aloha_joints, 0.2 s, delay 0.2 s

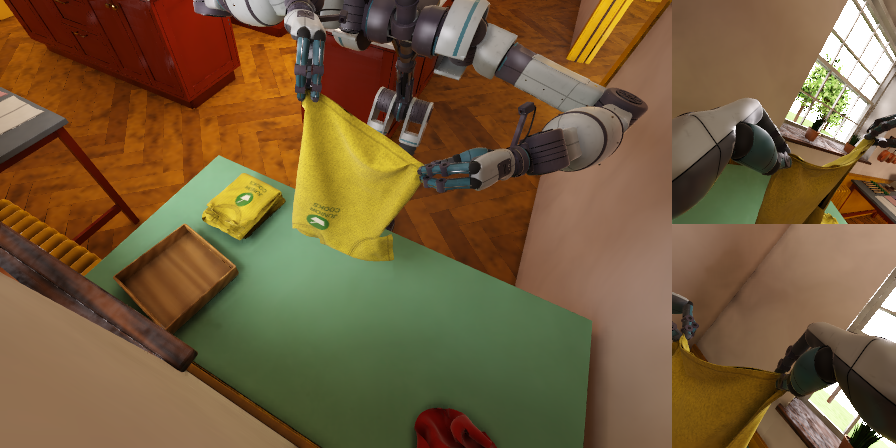R joints 126 45 -78 119 47 -53 57, 723 19 589, 59 28 -76, 61 45 65, 0, tips 23 51 154, 33 68 156, 5 60 154. L joints 76 80 -44 111 127 -23 23, 706 300 486, 19 -91 -37, -95 -7 -31, 0, tips 20 -48 154, 25 -65 155, 6 -63 154. Torso joints 486. Base. Camera 1232 350 974, -51 -26 -82, -48 88 2
[1.327, 1.391, -0.770, 1.941, 2.222, -0.400, 0.399, 0.00, 0.020, -0.048, 0.154, 0.025, -0.065, 0.155, 0.006, -0.063, 0.154, 2.207, 0.781, -1.367, 2.079, 0.816, -0.933, 0.999, 0.00, 0.023, 0.051, 0.154, 0.033, 0.068, 0.156, 0.005, 0.060, 0.154, 0.486, 0.000, 0.000, 0.000]

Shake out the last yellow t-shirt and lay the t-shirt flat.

[1.429, 1.402, -0.773, 1.937, 2.058, -0.515, 0.404, 0.00, 0.024, -0.076, 0.143, 0.028, -0.045, 0.147, 0.006, -0.057, 0.151, 2.215, 0.781, -1.366, 2.116, 0.810, -1.001, 1.115, 0.00, 0.024, 0.077, 0.143, 0.029, 0.049, 0.148, 0.006, 0.052, 0.150, 0.485, 0.000, 0.000, 0.000]
